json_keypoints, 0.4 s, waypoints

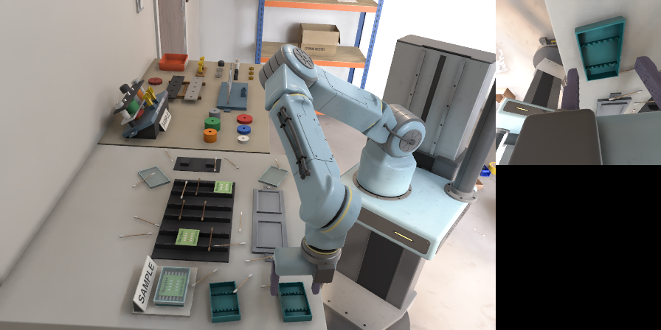R 579 99 44, 0 0 -100, 73 -68 1, 67. Camera 1060 328 639, -64 -54 -54, -67 74 5
{"arm": {"points": [579.0, 99.5, 163.6, 547.7, 128.8, 43.4, 611.3, 69.3, 43.9]}}

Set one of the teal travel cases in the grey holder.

{"arm": {"points": [580.3, 100.0, 141.2, 548.7, 129.1, 21.0, 612.8, 70.0, 21.4]}}
